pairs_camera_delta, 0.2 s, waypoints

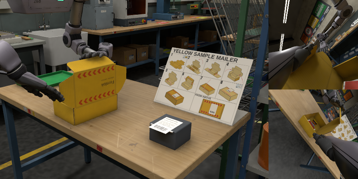R -355 70 994, 11 99 5, 59 -10 80, 29, tips 56 104 74, 30 143 97, 5 153 102, -20 145 98, -44 122 85. L -192 -81 1285, -2 89 -45, 22 45 87, 30, tips 55 -103 75, 30 -143 96, 5 -153 102, -20 -145 98, -44 -120 87. Base. Camera 1342, 0 -94 -33

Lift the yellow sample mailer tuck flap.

R: position x=+0 y=+0 z=+0 grip=-1 index index_x=+0 index_y=+0 index_z=+0 middle middle_x=+0 middle_y=+0 middle_z=+0 ring ring_x=+0 ring_y=+0 ring_z=+0 little little_x=+0 little_y=+0 little_z=+0 | L: position x=+6 y=+14 z=-1 rotation rx=+0.2 ry=+0.0 rz=+0.5 grip=+1 thumb thumb_x=+0 thumb_y=+0 thumb_z=+0 index index_x=+0 index_y=+0 index_z=+1 ring ring_x=+0 ring_y=+0 ring_z=+0 little little_x=+0 little_y=-1 little_z=-1 | base forward=+0 left=+0 turn_left=+0.0
